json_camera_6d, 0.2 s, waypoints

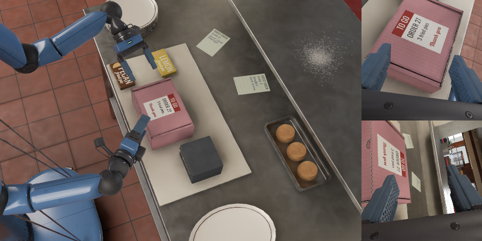R -119 17 1296, 37 -71 60, 23 -56 -80, 66. L -131 -169 1425, 47 87 18, -80 50 -32, 80. Base. Camera 1327, 4 -50 -86
{"right": {"position": [-0.119, 0.017, 1.296], "rotation": [-0.901, -0.432, 0.041, 0.233, -0.560, -0.795], "gripper": 0.066}, "left": {"position": [-0.131, -0.169, 1.425], "rotation": [0.371, -0.003, -0.929, -0.803, 0.502, -0.322], "gripper": 0.080}, "base": [0.000, 0.000, 0.000]}

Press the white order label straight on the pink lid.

{"done": true}
